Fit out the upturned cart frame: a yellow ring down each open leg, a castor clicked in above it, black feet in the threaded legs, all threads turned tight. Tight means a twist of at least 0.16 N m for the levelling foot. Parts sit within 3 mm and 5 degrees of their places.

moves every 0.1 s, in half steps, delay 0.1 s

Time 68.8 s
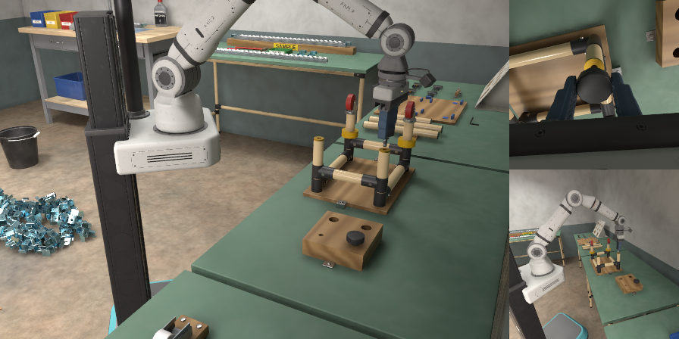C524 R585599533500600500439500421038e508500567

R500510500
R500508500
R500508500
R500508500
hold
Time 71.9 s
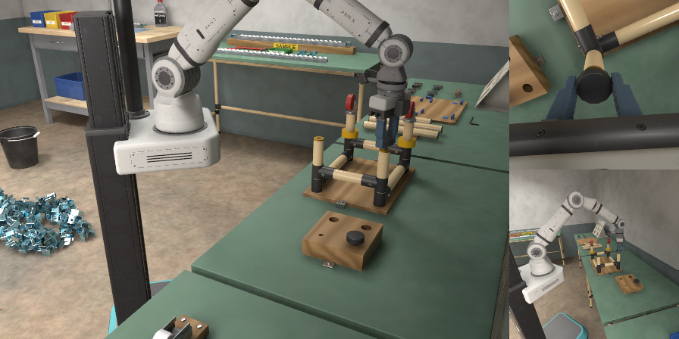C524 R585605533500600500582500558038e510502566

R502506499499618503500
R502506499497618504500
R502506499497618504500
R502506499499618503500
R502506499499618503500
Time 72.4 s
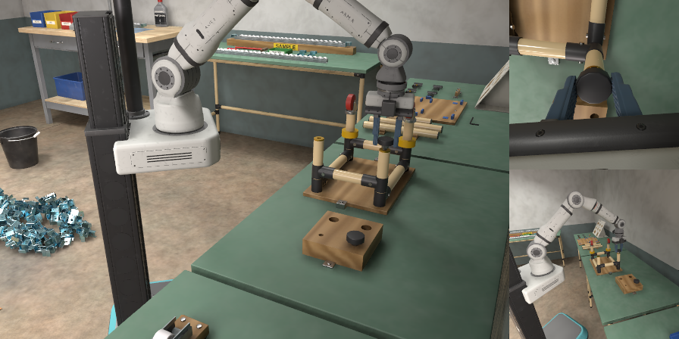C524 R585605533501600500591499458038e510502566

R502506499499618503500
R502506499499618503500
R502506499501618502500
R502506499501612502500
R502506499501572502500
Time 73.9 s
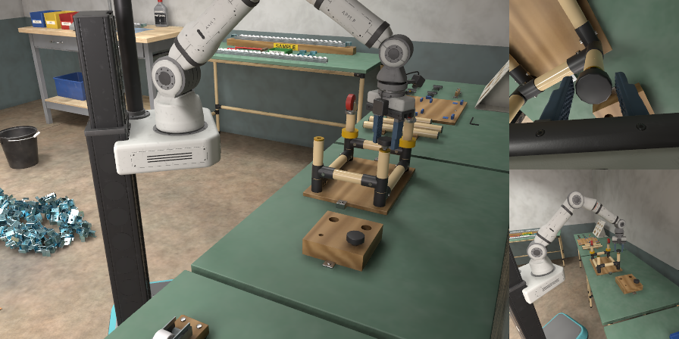C524 R585605533500600499566499425047e510502566

R500500500503384501500
R498500501502384499500
R498500501502384499500
R500500500502382499500
R500500500502382499500
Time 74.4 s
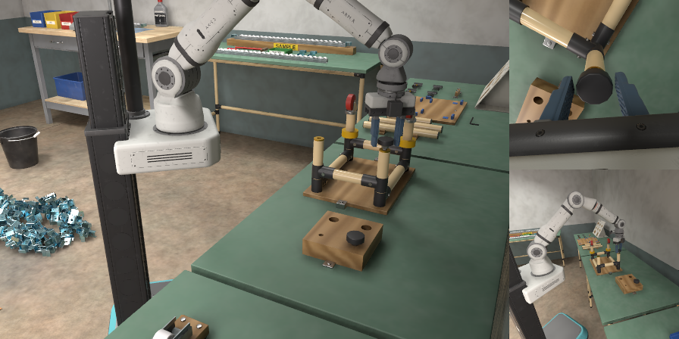C524 R585605533500600500598500518047e510502566

R500500500502384499500
R500498500502384499500
R500500500502384499500
R500500500502384499500
R500500500500382500500
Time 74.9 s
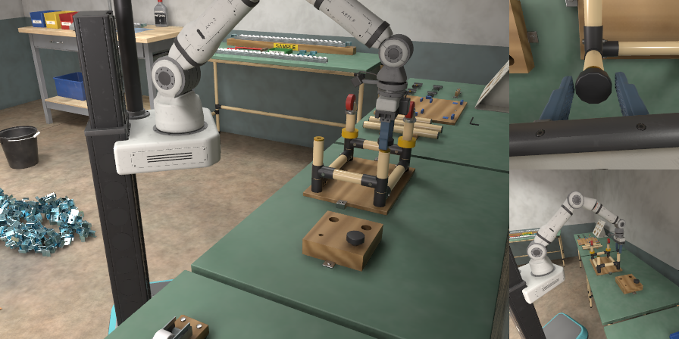C524 R585605533500600500533500594047e510502566

R500500500500382500500
R500500500502384499500
R500500500502384499500
R499500498502384499500
R500500500502384499500
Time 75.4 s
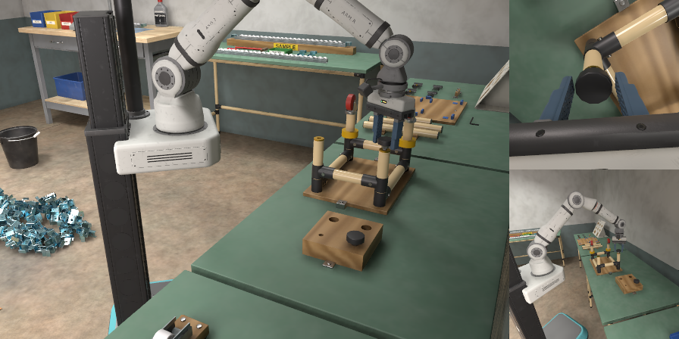C524 R585605533500600500427500569047e510502566

R500500500502384499500
R500498500502382499500
R498498501502382499500
R500500500501384497500
R500500500501384497500
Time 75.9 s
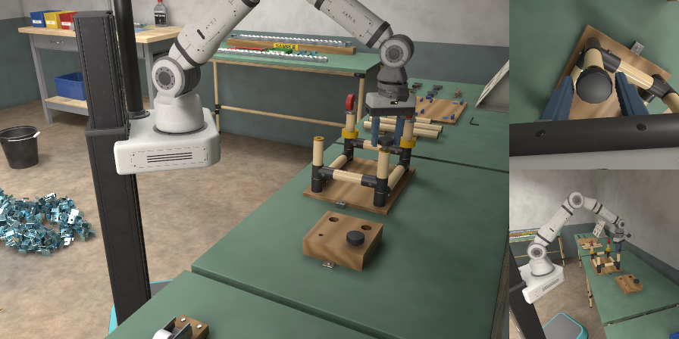C524 R585605533499600500404500471047e510502566

R500500500502398499485
R498500501500476500500
R500500500498562501500
R500500500498608501500
R500500500498616501500
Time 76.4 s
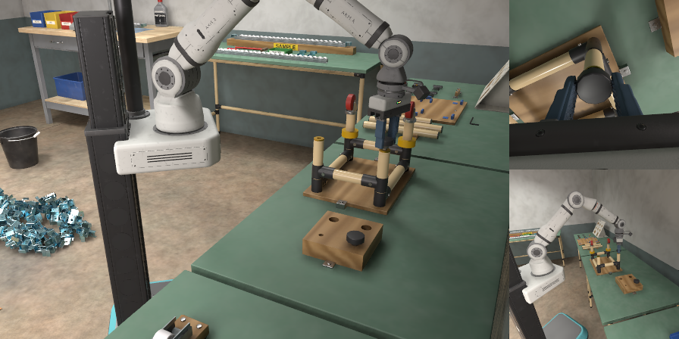C524 R585605533500600500412500452038e510502566

R500500500498616501500
R500500500499616503491
R500500500499618503500
R498500501499618503500
R498500501499616503500
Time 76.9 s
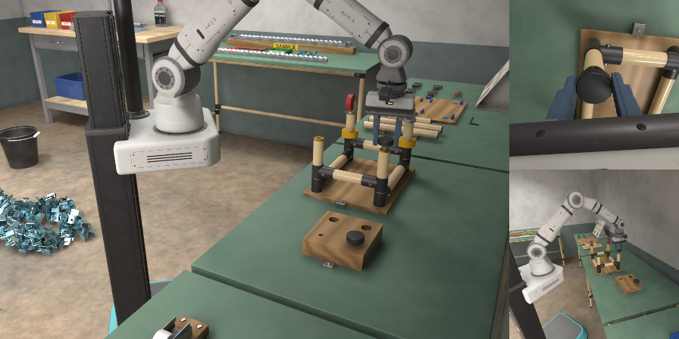C524 R585605533501600500415501552038e510502566

R498500501499616503500
R498500501499618503500
R498500501499618503500
R498500501499616503500
R498500501499616503500
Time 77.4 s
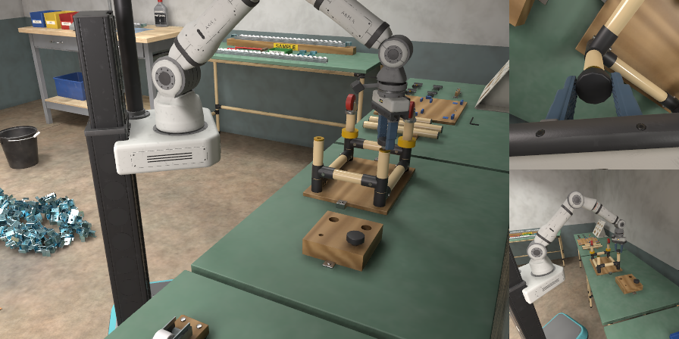C524 R585605533500600500492500600038e510502566

R498500501498618501500
R498500501498618501500
R498500501498616501500
R498500501497616502500
R498500501497616504500
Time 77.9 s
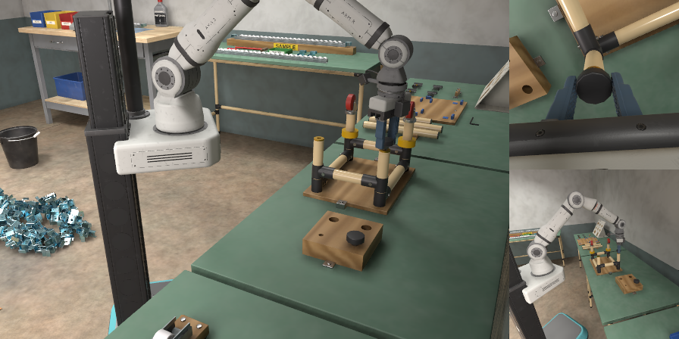C524 R585605533501600500588499548038e510502566

R498500501497616504500
R498500501497618504500
R498500501500618504500
R498500501500616504500
R498500501500616504500
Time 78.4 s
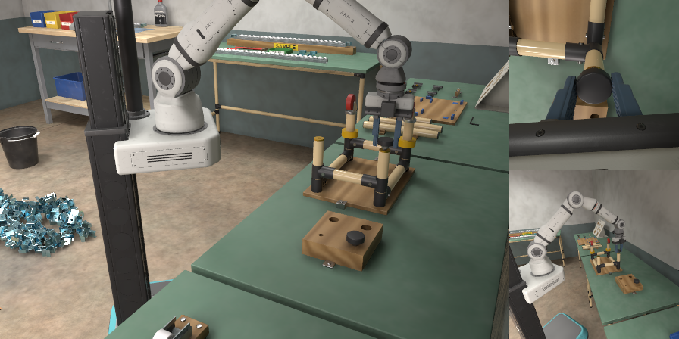C524 R585605533501600499591499458038e510502566

R498500501502618503500
R498502501501618502500
R498502501501616502500
R500502500501608502500
R500502500501570502500
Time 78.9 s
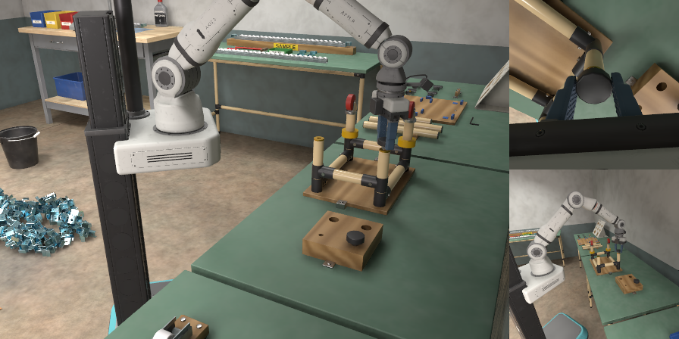C524 R585605533501600499509499400038e510502566

R500502500501530502500
hold
hold
R500500500502456499510
R500500500502412499509
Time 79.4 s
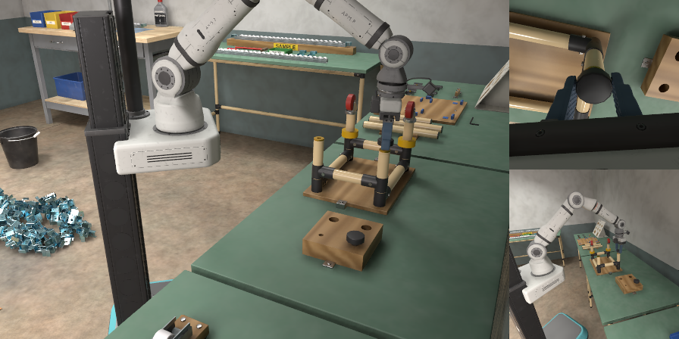C524 R585605533500600499477499403038e510502566

R500500500502390499500
R500500500503390501500
R498500501503392501500
R500500500502392499500
R500500500502390499500
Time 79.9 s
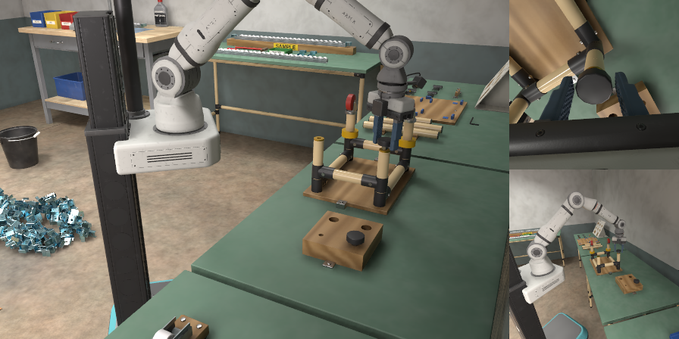C524 R585606533499600500561500421047e510502566

R500500500502390499500
R500500500502392499500
R500498500502392499500
R498498501502392499500
R500500500502390499500
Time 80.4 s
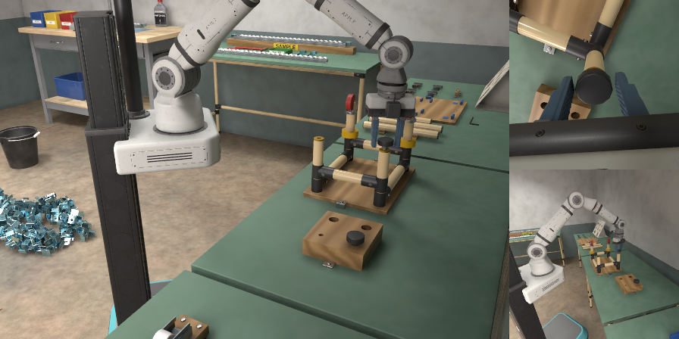C524 R585606533500600500600500506047e510502566

R500500500502390499500
R499500498502392499500
R499500498500392500500
R500500500500390500500
R501500502502390499500
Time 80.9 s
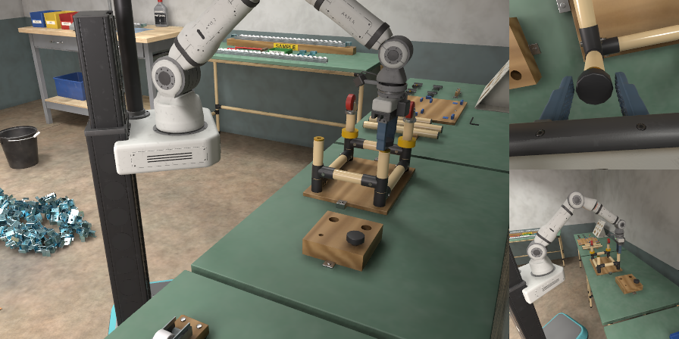C524 R585606533500600500542500591047e510502566

R498500501502392499500
R497500499502392499500
R500498500502390499500
R500498500502390499500
R500500500500392500500
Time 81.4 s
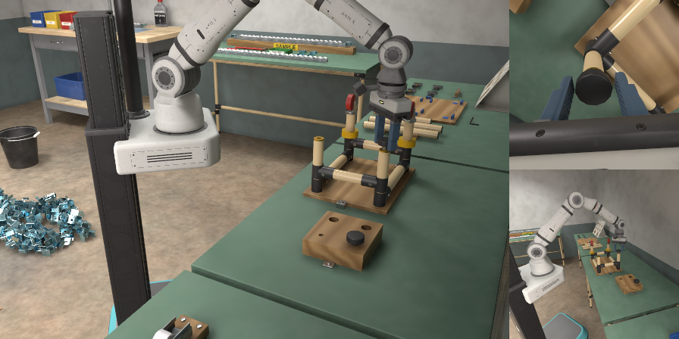C524 R585606533500600500457500590047e510502566

R500500500500392500500
R500500500502392499500
R500500500502390499500
R500500500502390499500
R500498500502392499500
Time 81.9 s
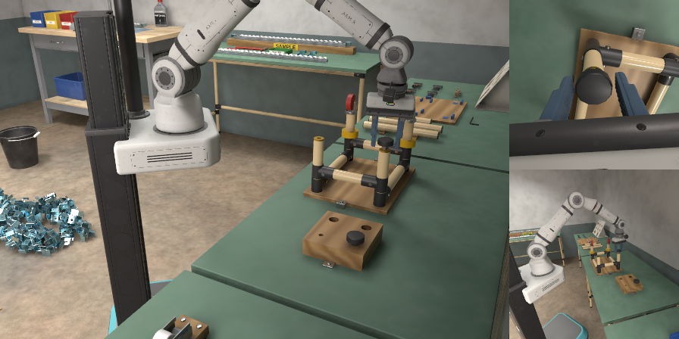C524 R585606533499600500401499515047e510503566

R500500500502392499500
R500500500501392497500
R500500500502404499485
R500498500500478500500
R499500498500558500500
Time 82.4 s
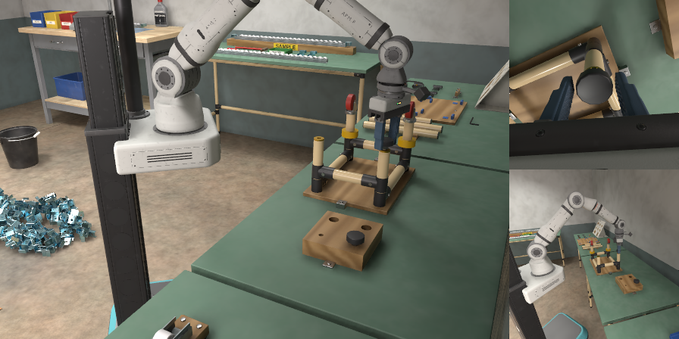C524 R585606533500600500433500426045e510503566

R498500501500600500500
R498500501498608501500
R498500501498610501500
R498500501498610501491
R498500501499608503500
